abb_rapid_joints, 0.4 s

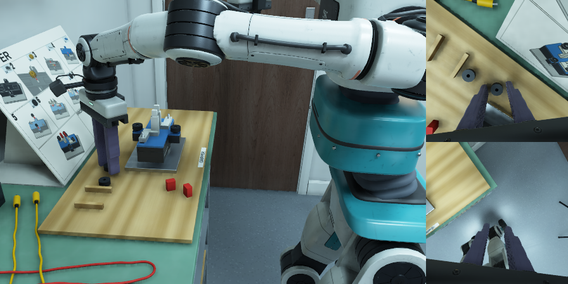R joints 117 76 -91 132 -68 104 100, 301 -302 209, 0 0 -100, -66 -75 0, 31. L joints 96 4 -117 51 -68 73 90, 588 64 29, 1 0 -100, 74 -67 0, 38. Torso joints 371. Base. Camera 278 780 469, 9 -89 -45, -99 -11 3
T_ROB_R: MoveAbsJ [117.1,76.2,-91.2,131.8,-68.1,104.1,99.6], vmax, fine, tool0;
T_ROB_R: g_MoveTo 31.4;
T_ROB_L: MoveAbsJ [95.5,3.9,-117.2,50.9,-68.4,73.2,90.1], vmax, fine, tool0;
T_ROB_L: g_MoveTo 37.9;
Set_torso [371.3];
Set_base [0.0,0.0,0.0];

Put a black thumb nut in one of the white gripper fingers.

T_ROB_L: MoveAbsJ [95.5,3.9,-117.1,50.9,-68.4,73.2,90.0], vmax, fine, tool0;
T_ROB_L: g_MoveTo 0.0;
